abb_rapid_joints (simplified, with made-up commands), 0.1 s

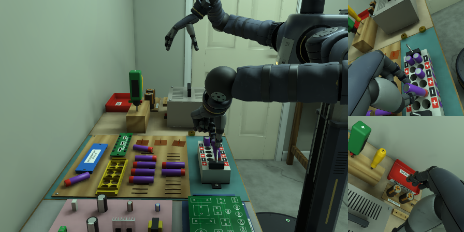R joints 100 47 -71 121 -106 98 -110, 485 -155 287, 0 0 -100, 100 0 0, 96, tips 15 -12 123, 21 106 124, 4 106 125, -13 107 122, -28 104 102. L joints 65 90 -73 114 124 -64 -57, 374 331 102, -12 -8 -99, -31 95 -4, 5, tips 15 -33 124, 15 -62 126, 7 -44 67, -10 -42 60, -21 -40 55. Torso joints 687. Base. Camera 443 1026 430, 6 -93 -35, -100 -6 1
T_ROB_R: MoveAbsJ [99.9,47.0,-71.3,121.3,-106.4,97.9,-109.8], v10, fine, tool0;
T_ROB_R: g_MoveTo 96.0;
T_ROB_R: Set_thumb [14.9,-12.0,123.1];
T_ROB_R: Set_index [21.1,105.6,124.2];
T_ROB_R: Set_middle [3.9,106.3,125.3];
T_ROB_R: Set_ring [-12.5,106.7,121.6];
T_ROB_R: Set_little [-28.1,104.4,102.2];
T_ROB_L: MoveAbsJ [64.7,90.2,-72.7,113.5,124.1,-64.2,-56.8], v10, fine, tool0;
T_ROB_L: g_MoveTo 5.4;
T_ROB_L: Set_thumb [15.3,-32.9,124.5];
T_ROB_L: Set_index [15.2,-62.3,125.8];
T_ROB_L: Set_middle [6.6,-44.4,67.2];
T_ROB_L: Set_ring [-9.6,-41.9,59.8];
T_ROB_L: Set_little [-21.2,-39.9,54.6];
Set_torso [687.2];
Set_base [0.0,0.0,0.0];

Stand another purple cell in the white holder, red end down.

T_ROB_R: MoveAbsJ [100.0,47.0,-71.3,121.4,-106.4,97.9,-109.8], v10, fine, tool0;
T_ROB_L: MoveAbsJ [64.5,91.1,-72.8,114.7,123.3,-62.4,-57.6], v50, fine, tool0;
T_ROB_L: g_MoveTo 0.0;
T_ROB_L: Set_thumb [15.6,-38.0,123.3];
T_ROB_L: Set_index [15.9,-56.9,124.6];
T_ROB_L: Set_middle [6.6,-44.4,66.6];
T_ROB_L: Set_ring [-9.7,-41.9,59.7];
T_ROB_L: Set_little [-21.4,-40.7,54.2];
